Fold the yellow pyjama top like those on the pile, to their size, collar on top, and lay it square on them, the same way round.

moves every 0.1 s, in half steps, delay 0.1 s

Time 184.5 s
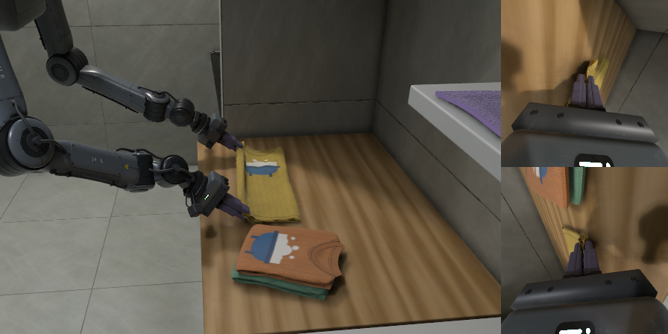C527 R500663514581558509442581494007e399591455 L494663612581558510558419506006e367597614

R492504500 L494504500501500498500
L498502499
R501500498
hold
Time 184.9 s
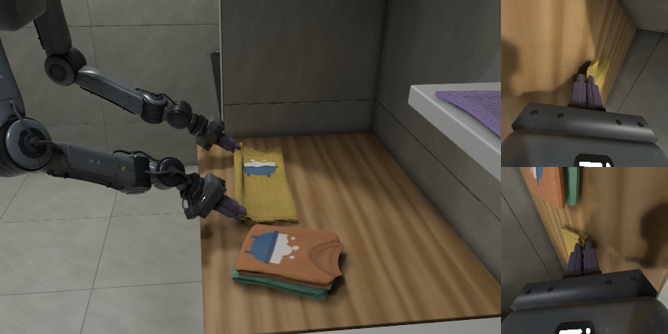C527 R499664514581558509443582494007e398591455 L493664612581558509557418506006e366597614

hold
R496500501
R494500500499500498500 L498500499501500498500
R488500499499500496500 L496500501499500496500
R484500500501500496500 L496500501499500496500
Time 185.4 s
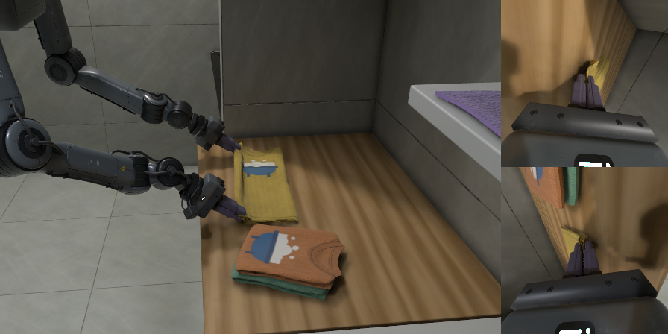C527 R498664514582557509443582493007e397591455 L493664612581557509557418506006e365597614

R482500499501500496500 L496500499501500496500
R480500499500500494500 L496500499502500494500
R480500497500500494500 L494502498502500494500
R480502499501500496500 L494502498502500494500
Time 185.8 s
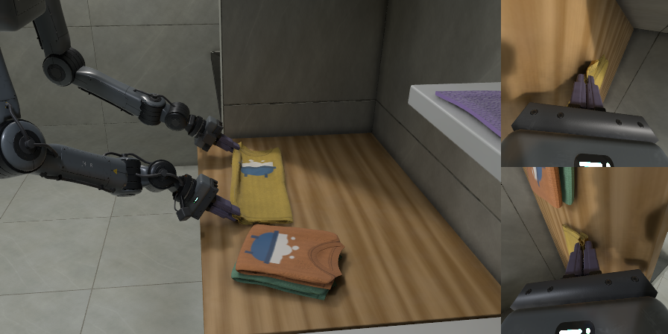C527 R494664514584554509446584494007e395592454 L492664612583554509554416506006e364597614

R480502499501500496500 L496500499500500494500
R480500499500500494500 L496500499500500494500
R480500499500500494500 L496500499502498494500
R480502499502502494500 L496500499502498494500
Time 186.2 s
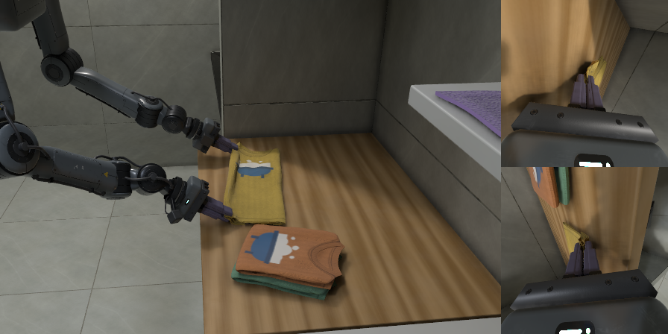C527 R489664514586551510450586494007e392592453 L491664611586551509551414506006e363597613

R480502499 L497500497
R481500501501500496500 L496500499501500496500
R488500499 L496500501
R494500498499500498500 L498502499501500498500
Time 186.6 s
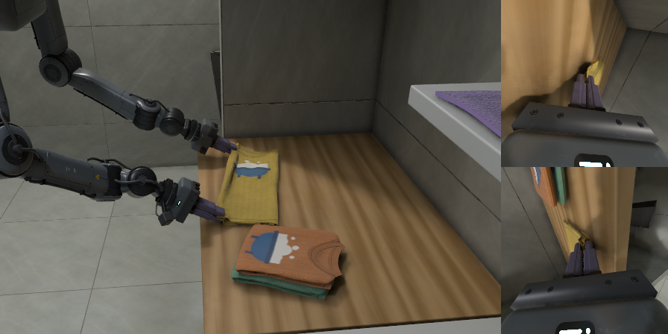C527 R485665514587548510452588495007e389593453 L490664611587548510548412505006e362598613

R498500499 L500500500
hold
R498500499
hold
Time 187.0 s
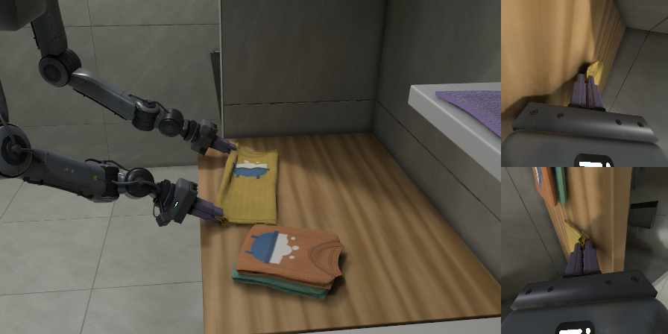C527 R484665514588547509453588494007e388593453 L490664611588547510547412505006e362598613

hold
hold
R500498500500500500513 L500498500500500500514
R500496500 L500496500
hold
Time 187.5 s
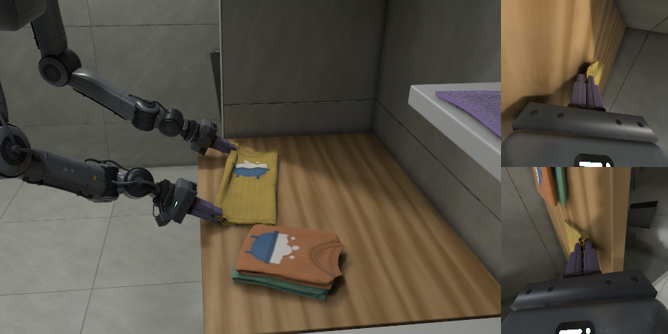C527 R484664514588547509453588494007e388593453 L490664611587547510547412505006e362598613

hold
R494498498 L494500498
R488498499 L488498499
R482498499 L482496497
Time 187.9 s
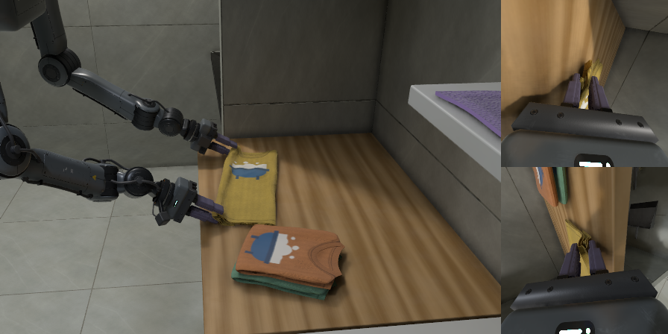C527 R484664514588547509453588494020e388593453 L490664611587547510547412505020e361598613

R480496499 L478494498
R476494498 L476496498
R472494497 L474494497
R472490497 L472490497
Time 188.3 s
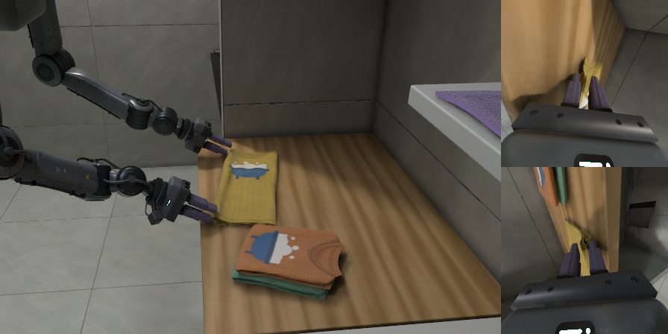C527 R478663513588547509453588494020e384592450 L484663610587547510547412505020e355597614

R472484497500500500504 L470486496500500500504
R470476496 L470476496
R472468497501500498518 L471468499500500500518
R476462498 L476460498
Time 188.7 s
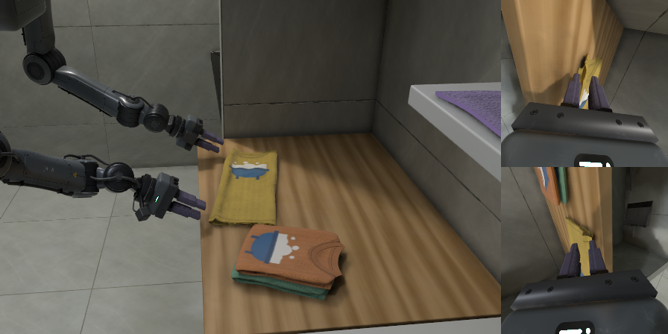C527 R472659512588547510453588494020e381591447 L478659610587547510547412505023e349596615

R480454499500500500522 L480454499501500498514
R486452498 L486454498
R490456497500500500516 L492458500498500499517
R496466499 L496464501
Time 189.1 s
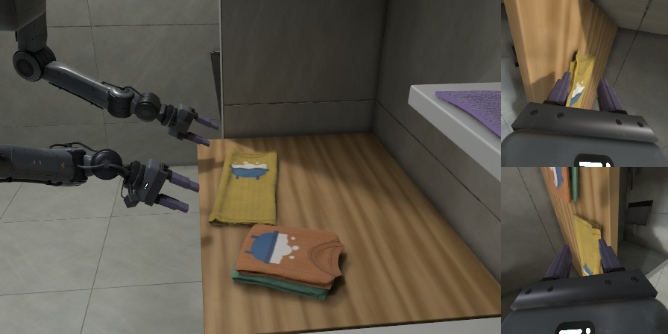C527 R468650512588547510453588494052e379589442 L473650609588547510547412505051e341595617

R498476499 L496474501e488498497
R498488499 L498488499
R500496500
hold
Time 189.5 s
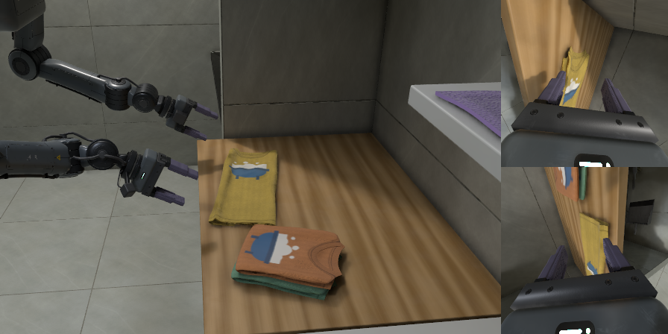C527 R467644511588547510453588494068e378588439 L472644609588547510547412506068e339594617

hold
B500500501
B499496508
B497489520
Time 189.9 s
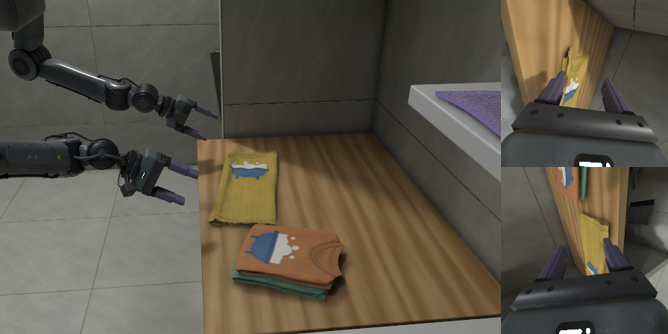C527 R467644512588547510453588494068e378588440 L473644609588547510547412506068e339594617

B495480534
B494473547
R499500496 B493468558
B493464565
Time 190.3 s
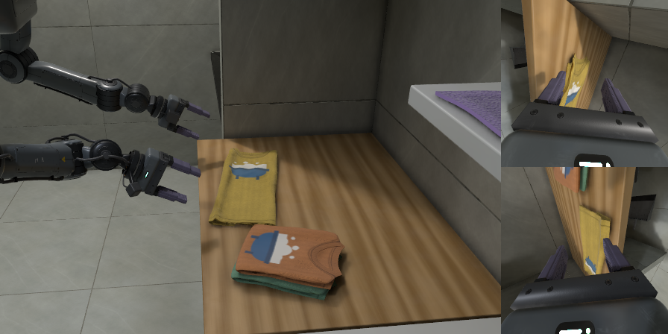C527 R468644515586547518454588490068e387588434 L464644612586547518546412510068e330594607

B492461569
B492460571
B492462569
B493465564
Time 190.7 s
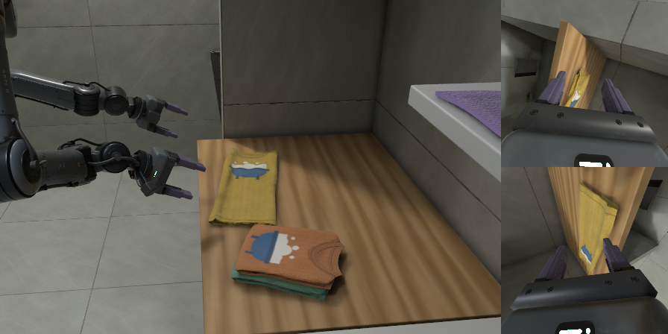C527 R470644521581547536457588480068e408588425 L446644616580547536543412520068e316594582

B494469556
B494474546
B495481534
B498489520
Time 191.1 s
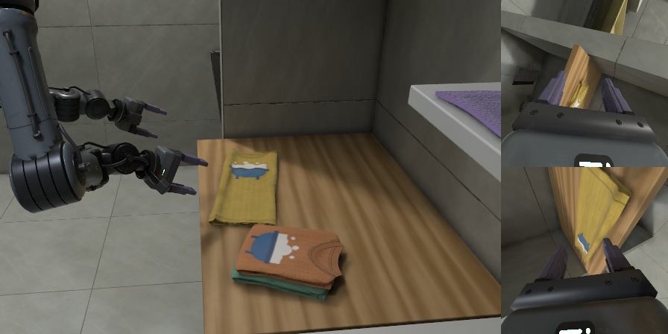C527 R471644527573547550462588473068e426588422 L430644616573547550539412527068e308594560

hold
hold
hold
hold
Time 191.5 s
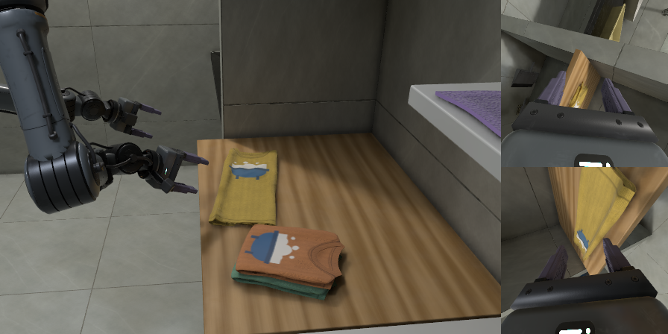C527 R471644529571547552463588472068e430588421 L427644616571547552538412528068e307594555

hold
hold
hold
Le497498510
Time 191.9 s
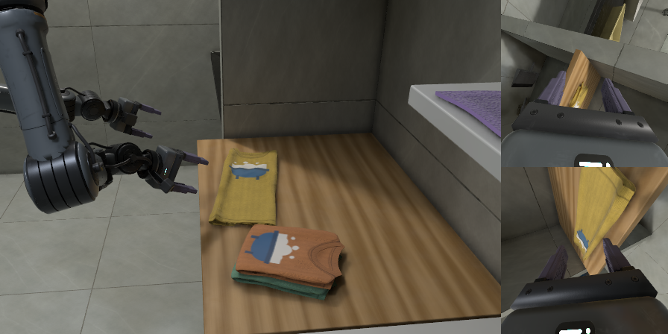C527 R471644528571547552462588472068e430588421 L427644616571547552538412528068e307594555

Le491494541
Le486490569
Le490486578
L500500500e496482578
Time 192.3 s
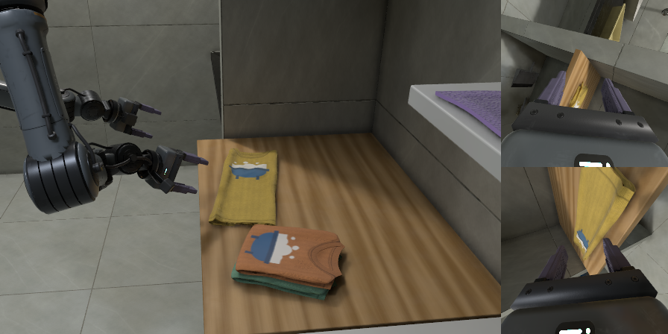C527 R471644528571547552462588472068e430588421 L427644616571547552538412528068e305593564

Le501480575
Le506480572
Le510478571
Le515476568
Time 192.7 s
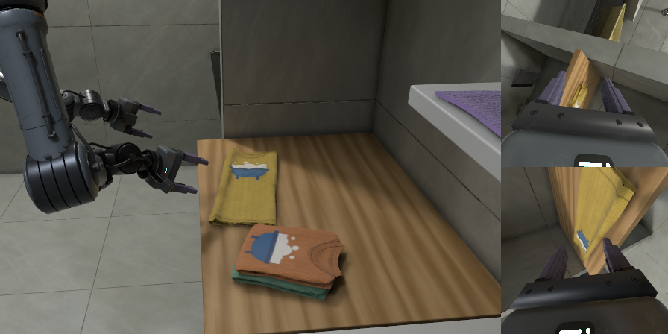C527 R471644528571547552462588472068e430588421 L427644616571547553538412528068e305589580

Le519476563
Le521476559
Le524474556
Le527474553
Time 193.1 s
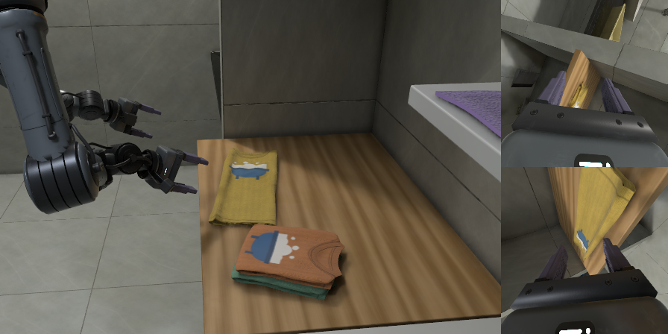C527 R471644528571547552462588472068e430588421 L427644615571547553538412528068e309583595

Le528474549
Le529476545
Le532474542
Le535474538
